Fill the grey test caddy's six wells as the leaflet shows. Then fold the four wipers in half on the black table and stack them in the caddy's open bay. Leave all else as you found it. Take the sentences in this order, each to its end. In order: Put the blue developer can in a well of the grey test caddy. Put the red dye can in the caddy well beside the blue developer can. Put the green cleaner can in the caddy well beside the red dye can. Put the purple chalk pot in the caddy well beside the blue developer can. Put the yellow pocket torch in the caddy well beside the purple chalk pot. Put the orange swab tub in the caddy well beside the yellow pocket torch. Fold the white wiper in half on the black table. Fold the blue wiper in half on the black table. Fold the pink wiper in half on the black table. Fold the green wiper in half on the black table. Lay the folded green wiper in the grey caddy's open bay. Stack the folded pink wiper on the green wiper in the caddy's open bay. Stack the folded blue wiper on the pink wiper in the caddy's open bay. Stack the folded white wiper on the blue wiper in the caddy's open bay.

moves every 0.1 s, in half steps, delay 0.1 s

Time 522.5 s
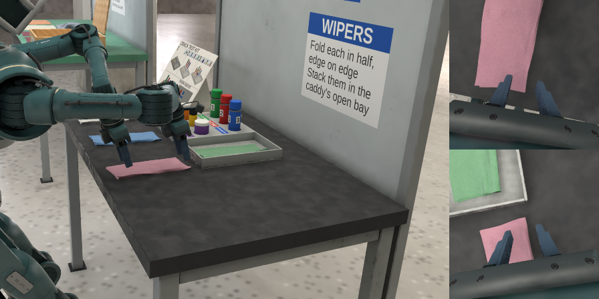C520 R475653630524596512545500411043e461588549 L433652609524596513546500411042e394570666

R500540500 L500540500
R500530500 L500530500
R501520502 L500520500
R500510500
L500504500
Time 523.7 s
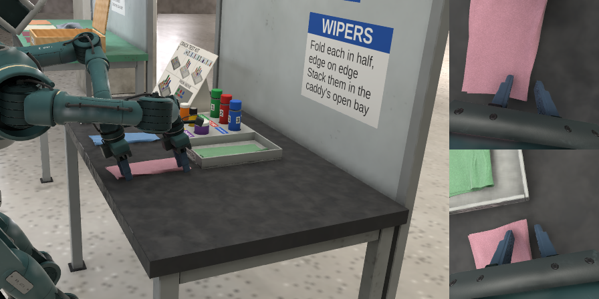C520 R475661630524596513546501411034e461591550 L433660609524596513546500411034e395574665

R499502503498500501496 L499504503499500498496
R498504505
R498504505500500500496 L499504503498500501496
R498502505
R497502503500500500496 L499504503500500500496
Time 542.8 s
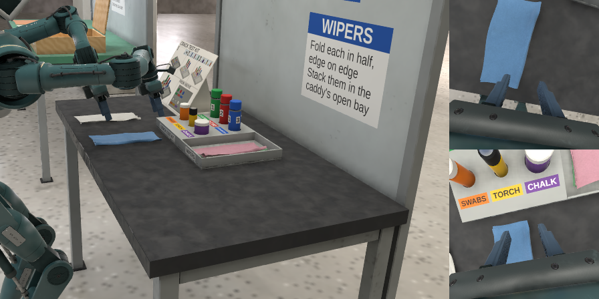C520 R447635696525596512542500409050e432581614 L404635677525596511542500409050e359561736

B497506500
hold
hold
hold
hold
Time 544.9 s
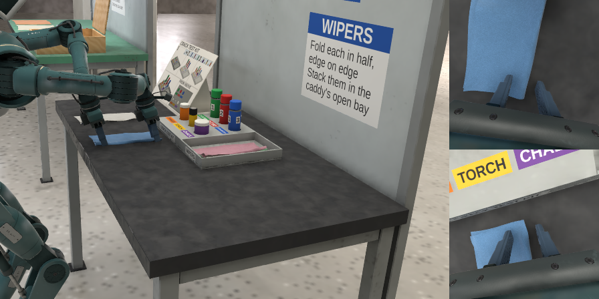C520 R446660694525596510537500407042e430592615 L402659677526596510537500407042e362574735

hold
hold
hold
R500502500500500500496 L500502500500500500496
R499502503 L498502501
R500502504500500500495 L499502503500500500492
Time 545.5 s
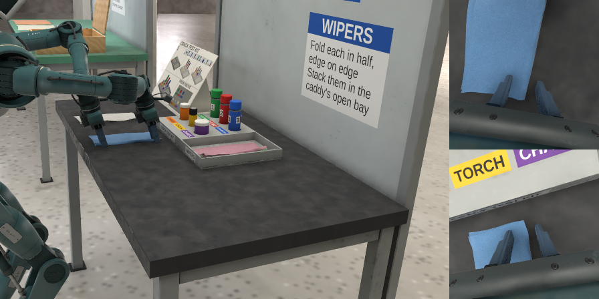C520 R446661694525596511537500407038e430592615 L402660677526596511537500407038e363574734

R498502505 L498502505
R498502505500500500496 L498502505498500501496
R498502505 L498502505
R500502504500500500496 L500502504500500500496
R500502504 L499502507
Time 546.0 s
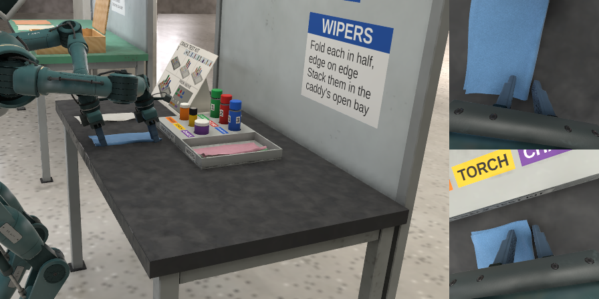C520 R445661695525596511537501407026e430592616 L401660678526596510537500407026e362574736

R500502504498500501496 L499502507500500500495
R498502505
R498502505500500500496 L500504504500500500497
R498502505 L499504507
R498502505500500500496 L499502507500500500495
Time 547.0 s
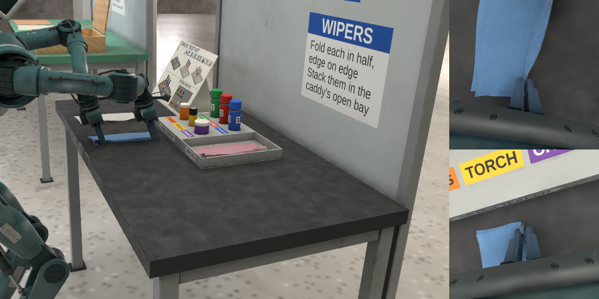C520 R444661698525596510537500407008e430593619 L400660681526596510537500407004e361574738

hold
hold
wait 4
R499496503 L498496505
R498488505 L499488507
R499474507 L498476505500500500495
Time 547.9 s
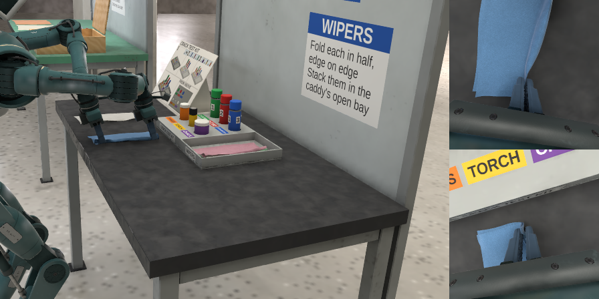C520 R444660698525596510537500407008e430592619 L400659682526596510537500407003e360573739

R497464508 L496466506
R497458508 L497460508
R497458508 L497458508
R495458509 L494458507
R495456509 L497456508
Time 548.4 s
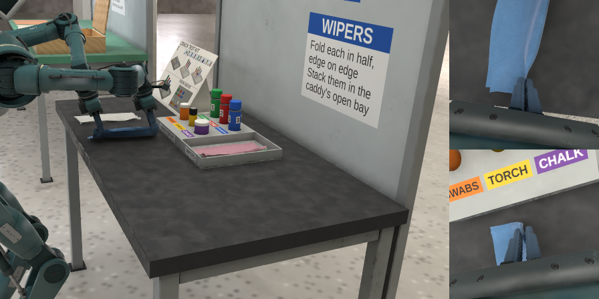C520 R443649701525596510537500407008e430587621 L399648684526596510537500407003e357567742

R495456509 L497456508
R495456509 L497456508
R496456510500498500500 L495458509500498500500
R496456510 L495458509
R494458511500498500500 L495456509501498502500e483472507
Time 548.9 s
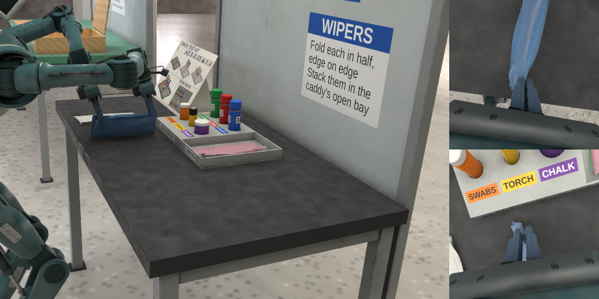C520 R442637703525596510538500407008e429582623 L398636686526596510538500407003e353561745

R494458511500498500500 L495456509501498502500e483472505
R496458510500498500500 L497458508500498500500e483476507
R494456511500498500500 L495458509500498500500
R494456511 L495456509500498500500
R494456511500498500500 L495456509500498500500
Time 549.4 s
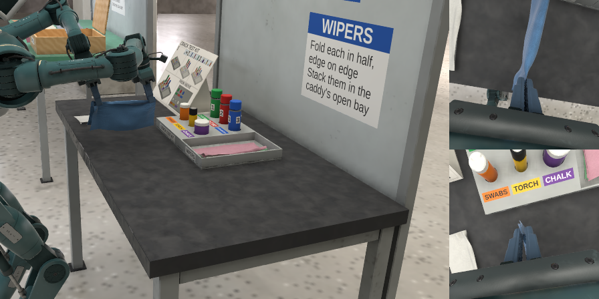C520 R440625706525596511539500408008e428576626 L397624688525596511539500408003e348554747

R493458509 L497458508
R494458511500498500500 L497458508500498500500
R496460510 L495460509
R495464509500498500500 L496464506500498500500
R496472506 L498472505
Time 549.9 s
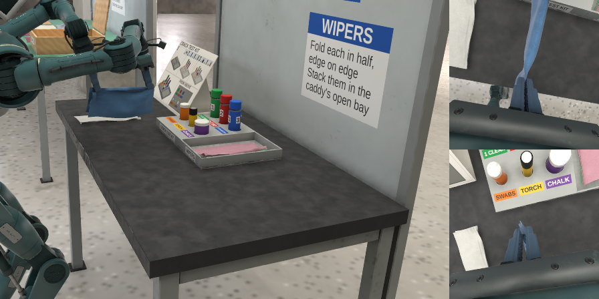C520 R439614709525596511541500409008e426571629 L396613690525596511541500409003e344550749

R498482505 L499482503
L499492503
R500498500
L500500500
hold
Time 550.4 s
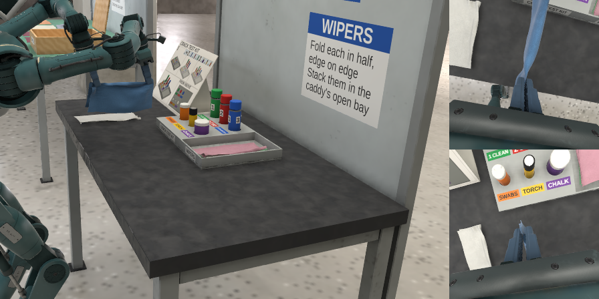C520 R438612710525596511541500409008e426570629 L395611691525596511541500409003e343549749

hold
hold
hold
hold
hold
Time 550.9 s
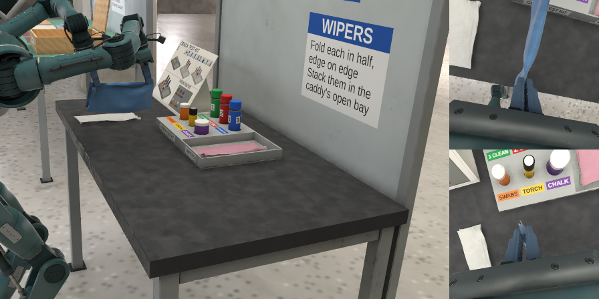C520 R438612710525596511541500409008e426570629 L395611691525596511541500409003e343549749

hold
hold
hold
hold
hold
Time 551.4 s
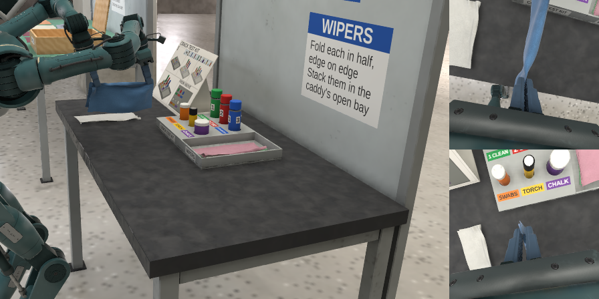C520 R438612710525596511541500409008e426570629 L395611691525596511541500409003e343549749

hold
B501499500
B502496500
B504492500
B507487500
B509482500
B511478500
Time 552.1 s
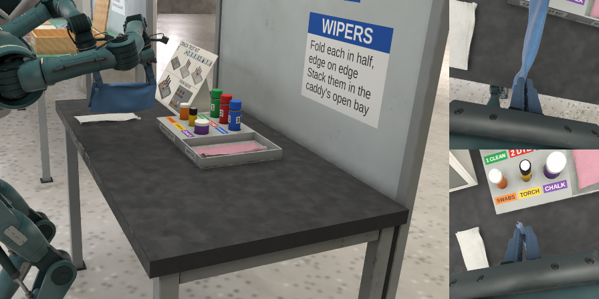C520 R442612707525596511541500409008e429570628 L399611689525596511541500409003e346549747

B513474500
B515471500
B516469501
B517466501
B518464500
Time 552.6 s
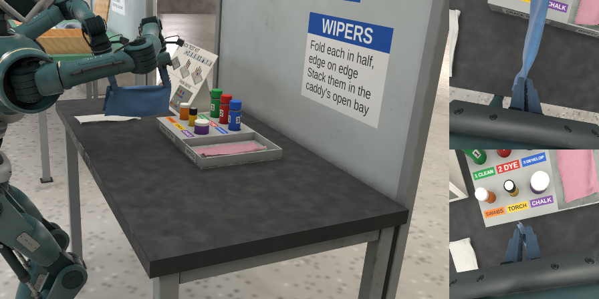C520 R457612699525596511541500409008e443570620 L414611680525596511541500409003e360549739

B519463500
B520463500
B519463500
B519463500
B518464501
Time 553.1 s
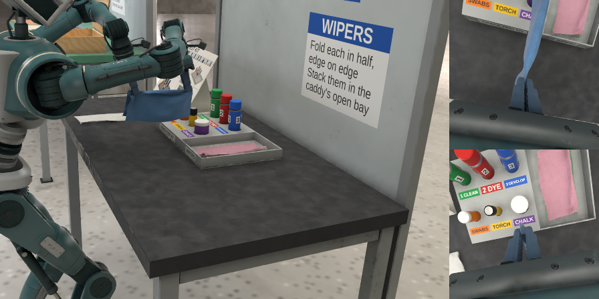C520 R479612686525596511541500409008e466570606 L436611667525596511541500409003e383549725

B517467501
B516469500
B515471500
B513475500
B511479500
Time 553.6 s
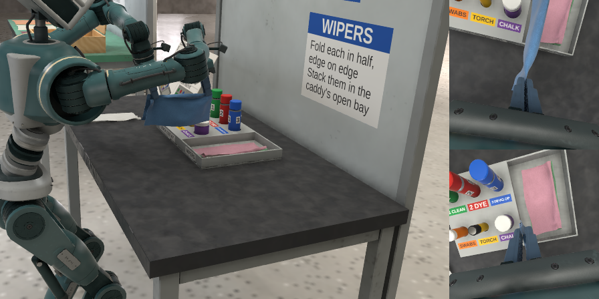C520 R495612677525596511541500409008e482570597 L452611658525596511541500409003e399549716

B509483500
B507487500
B504491500
hold
hold
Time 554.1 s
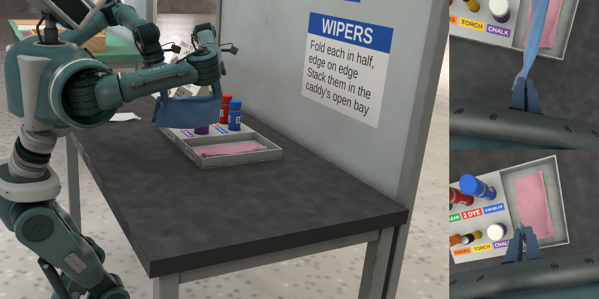C520 R501612673525596511541500409008e488570593 L458611655525596511541500409003e405549713

hold
hold
hold
hold
hold
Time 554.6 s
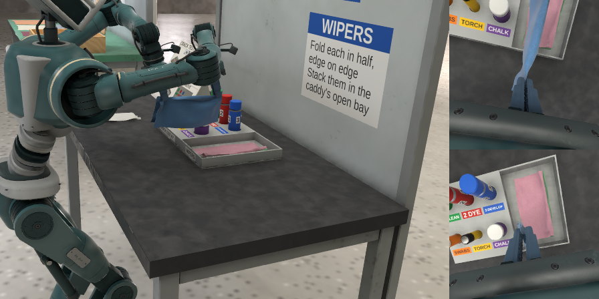C520 R500612674525596511541500409008e488570594 L457611655525596511541500409003e405549713

hold
hold
hold
hold
hold
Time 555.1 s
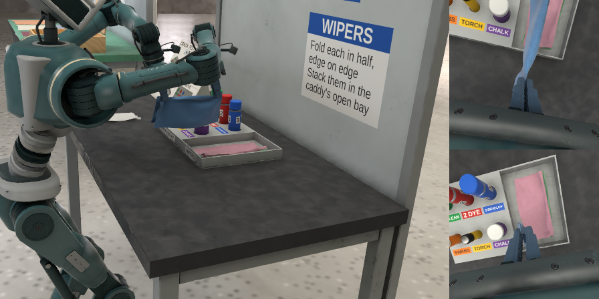C520 R500612674525596511541500409008e488570593 L458611655525596511541500409003e405549713

hold
hold
R506502504 L506502504
R512504508 L512504508
R520508513 L521506515
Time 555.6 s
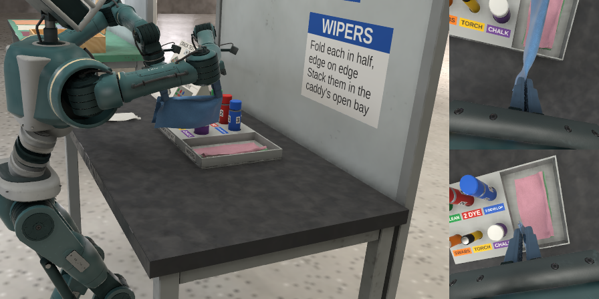C520 R501612674525596511541500409008e488570594 L458611655525596511541500409003e405549713

R529508518 L529508518
R533510523 L534510521
R536512524 L538512524
R538512524 L538512524
R538512524 L536512524
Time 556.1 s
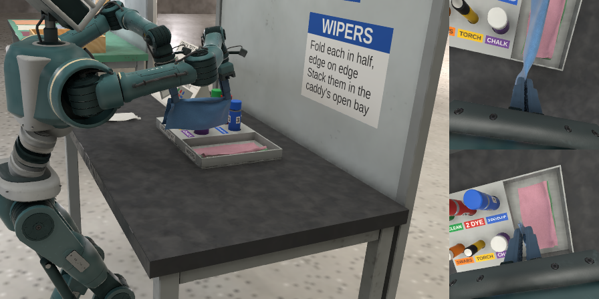C520 R511615680525596511541500409008e486572601 L468614661525596511541500409003e408553714

R538512525 L536510524
R537512526 L538510524
R536510524502498499500 L538510524
R538510524 L538512524500498500500
R538512524 L537514522
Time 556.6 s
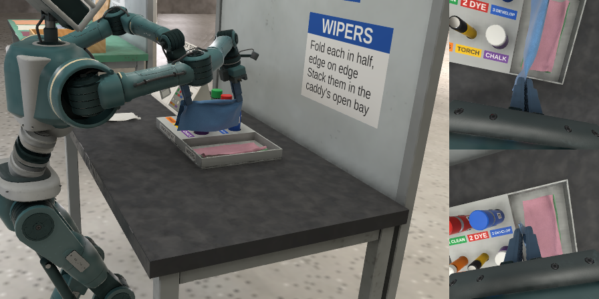C520 R521618687525596512542500409008e483574610 L478617668525596511542500409003e410558714

R536516524 L534516521
R532520520 L531518518
R528522515 L528520515
R522518511 L522518511
R513512506 L513512506
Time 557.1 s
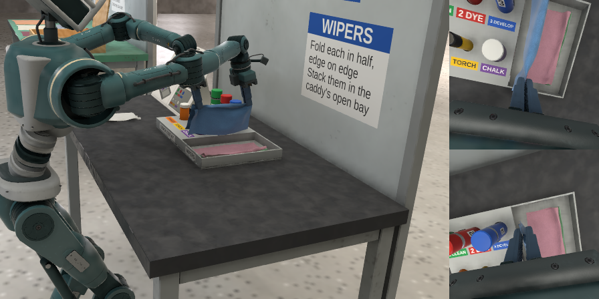C520 R529623691525596512542500409008e475578622 L486622672525596512542500409003e413562712

R505506502 L505506502
hold
L500500500
hold
L500500500
R500504500 L500504500
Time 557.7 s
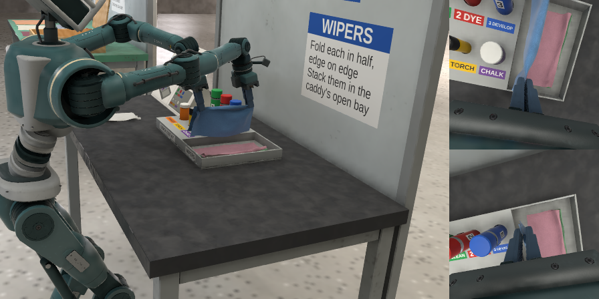C520 R530624691525596512542500409008e475578623 L487623673525596512542500409003e414563712

R502510499 L500510500
R502518499 L501518497
R501524497 L501524497
R502528495 L502528495
R504530494 L503530492
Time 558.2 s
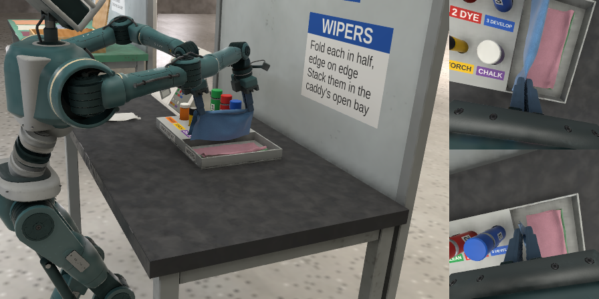C520 R530629691525596512542500409008e476581621 L487628672525596512542500409003e415565712

R505528491 L504528490e509506490
R507526486 L506526489
R508524484 L508524484
R508524482 L508524482
R508524482 L510522481
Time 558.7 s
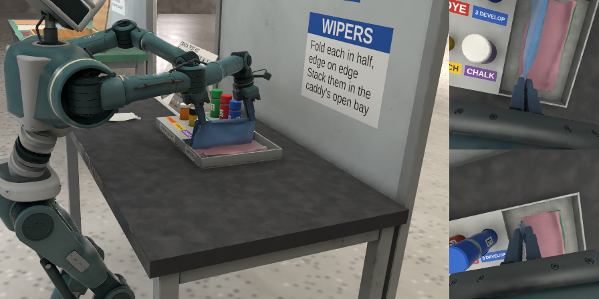C520 R532636687525596512542500409008e480584616 L489635668525596512542500409003e418568709

R510522481 L509522479
R510522481 L509522479
R511522478 L510522481
R511522478 L510522481
R511522478 L510522481
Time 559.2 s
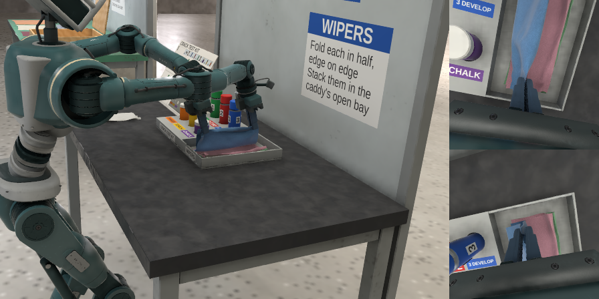C520 R534642682525596512542500409008e483587611 L491641663525596512542500409003e421571705

R510522481 L509522479
R510522481 L511522478
R511522478 L511522478
R509522479 L509522479
R510522481 L510522481
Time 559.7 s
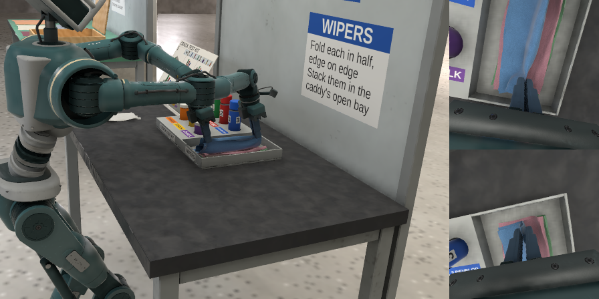C520 R537648677525596512542500409008e486589606 L494647658525596512542500409003e424575699

R510522481 L510522481
R511518478 L509520479
R510514481 L509514479
R507510486 L507510484
R504508490 L504508490
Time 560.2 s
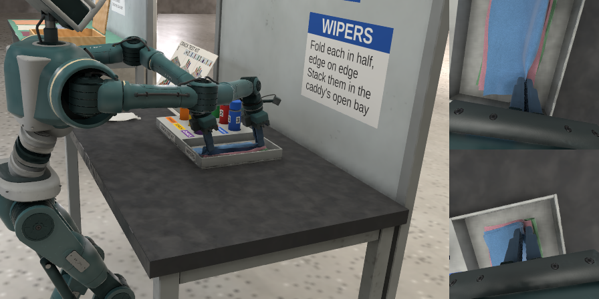C520 R539653671525596512542500409008e488592600 L496652652525596512542500409003e427579693

hold
R502502499500502500500
R500500500
hold
hold
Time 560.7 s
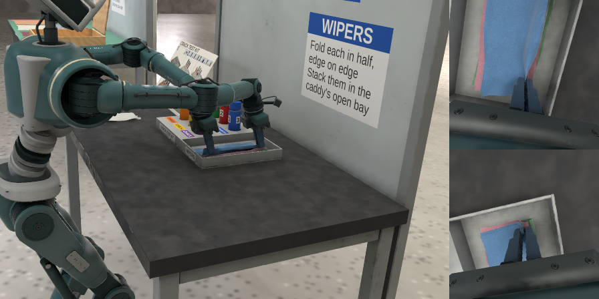C520 R539653670525596512542500409008e488592600 L497652652525596512542500409003e427580692

R500500500500500500540 L500500500500500500540
R500500500500500500540 L500500500500500500540
R500500500500500500535 L500500500500500500540
L500500500500500500537
hold
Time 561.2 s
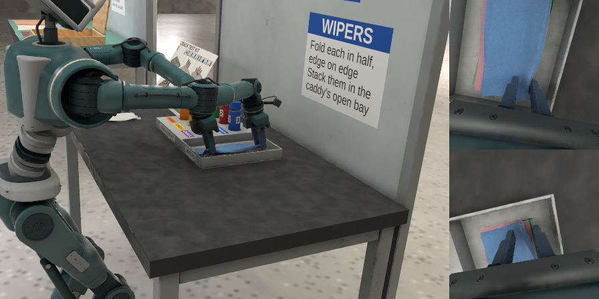C520 R539653670525596511542500409042e488592600 L497652651525596512542500409031e427580692

hold
hold
hold
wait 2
R500490500 L500490500
R500480500 L500480500
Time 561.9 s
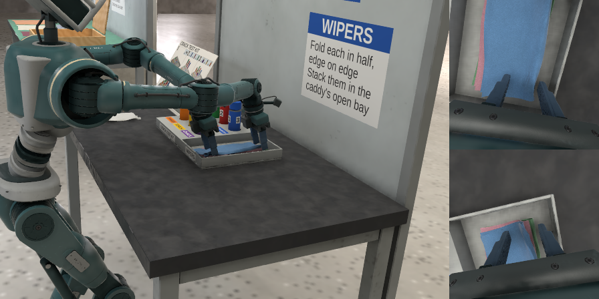C520 R539653670525596511542500409050e488592600 L497652651525596512542500409050e427580692

R500466500 L500466500
R500454500 L497456499
R492450497 L492450497
R483454494 L485454495
R472464490 L473464492
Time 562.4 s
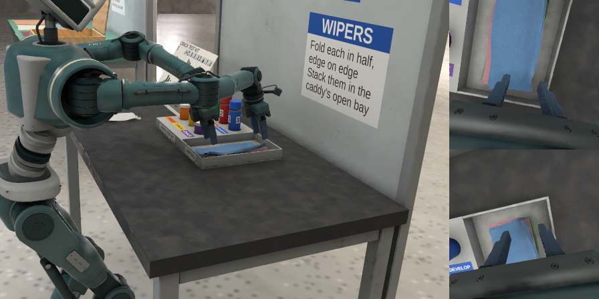C520 R538643670525596512541500409050e489588598 L495642651525596512542500409050e426575693

R462474485 L460474486
R452482483 L452482483
R447484481 L448484482
R445486481 L445486481
R445488481 L445486481
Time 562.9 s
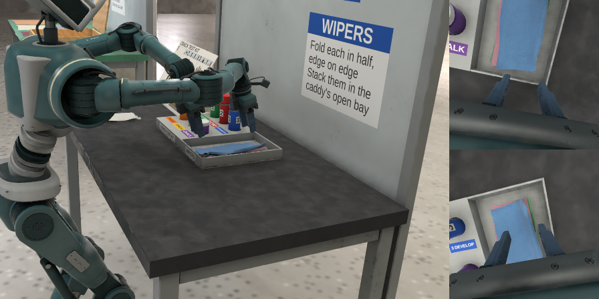C520 R526636666525596512541500409050e491583589 L484635647525596512542500409050e423568697

R446488479 L445488481
R447486481 L447488481500500500500
R449488482 L449488482
R452490483 L453488485e490476502
R464492486 L465492488
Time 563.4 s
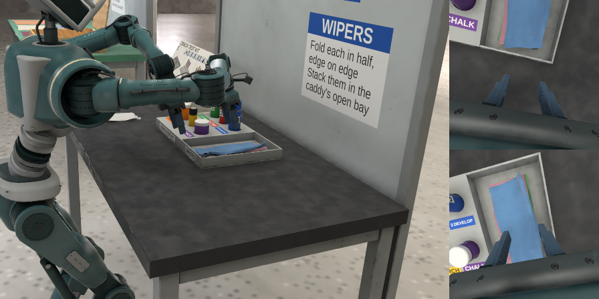C520 R511633660525596512541501409050e493581579 L468631642526596512542500409050e420561700

R477494492 L477496492
R490498497 L490498496
hold
R500500500
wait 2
B500502500
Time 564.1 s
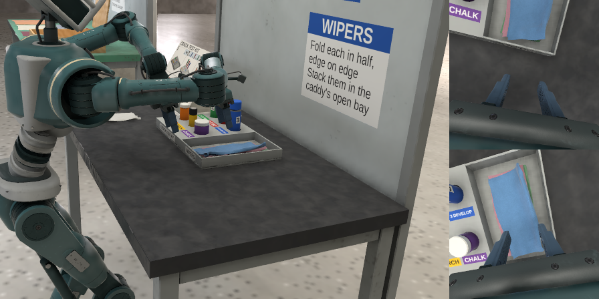C520 R508632659525596512541501409050e493580578 L465631641525596512542500409050e419560700

B499504500
B499507500
B498509500
B498512500
B497514500
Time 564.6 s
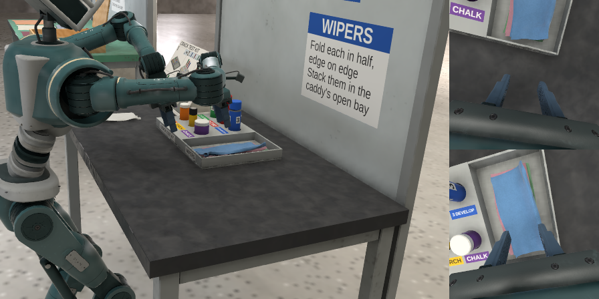C520 R505632662525596512541501409050e490580581 L463631643525596512542500409050e416560703

B497517500
B496520500
B496522499
B496524499
B496526500
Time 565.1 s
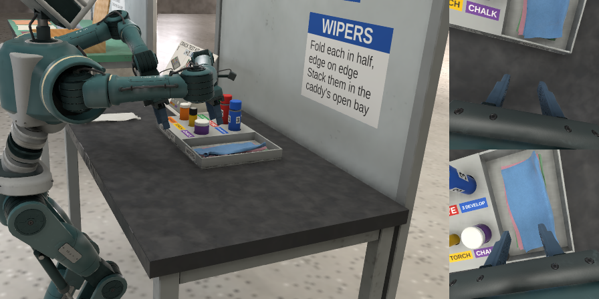C520 R498632669525596512541501409050e482580589 L455631651525596511542500409050e409560711

B495528500
B494530500
B494532500
B494534500
B494535499
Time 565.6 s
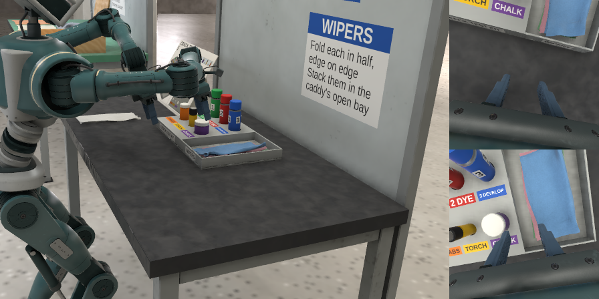C520 R487632681525596512541501409050e471580601 L444631663525596512542500409050e397560724

B493536499
B493537500
B493538500
B493539499
B493539499
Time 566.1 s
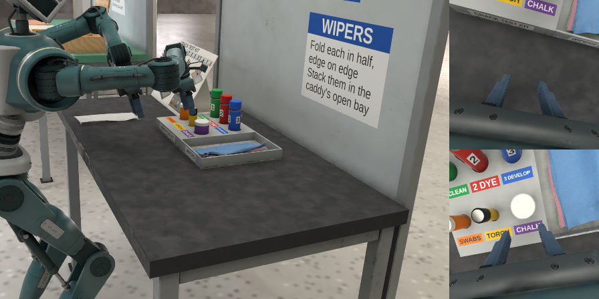C520 R475632695525596512541501409050e459580613 L432631676525596511541500409050e386560736

B493540500
B493540500
B493540500
B493540499
B493540499
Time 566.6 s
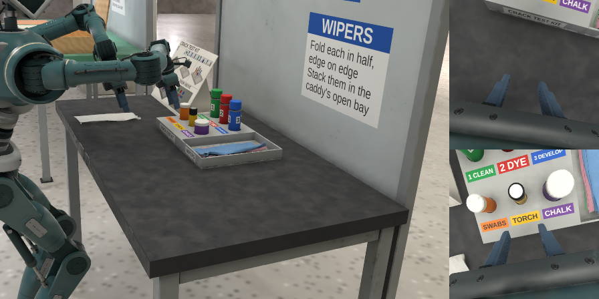C520 R458632712525596512541501409050e441580632 L415631694525596511541500409050e369560755

B493539500
B493538500
B493537500
B493536499
B494535499
